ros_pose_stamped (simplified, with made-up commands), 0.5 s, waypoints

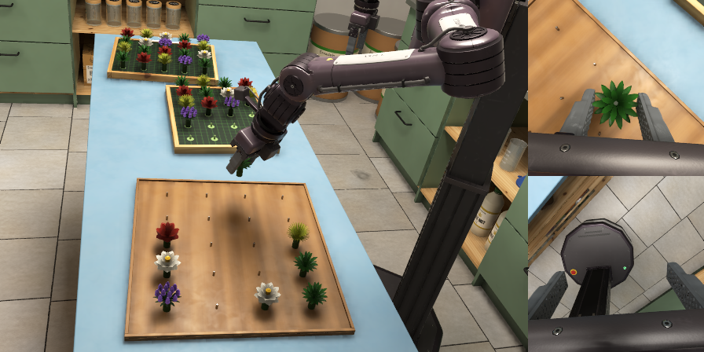R 308 -155 205, 0 0 -100, 0 -100 0, 110. L 363 464 120, 40 -13 -91, -31 -95 0, 45. Base. Camera -7 1368 780, 27 -77 -57, -90 -42 14
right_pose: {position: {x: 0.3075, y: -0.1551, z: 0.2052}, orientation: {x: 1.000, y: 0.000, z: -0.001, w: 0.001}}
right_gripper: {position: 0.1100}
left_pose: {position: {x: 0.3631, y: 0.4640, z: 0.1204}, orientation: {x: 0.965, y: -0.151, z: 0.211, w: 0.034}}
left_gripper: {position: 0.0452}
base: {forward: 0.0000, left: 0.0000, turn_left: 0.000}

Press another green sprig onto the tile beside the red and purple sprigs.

right_pose: {position: {x: 0.3079, y: -0.1548, z: 0.2051}, orientation: {x: 1.000, y: 0.000, z: -0.001, w: 0.001}}
left_pose: {position: {x: 0.4924, y: 0.3064, z: 0.1192}, orientation: {x: 0.967, y: -0.134, z: 0.214, w: 0.026}}
left_gripper: {position: 0.0322}
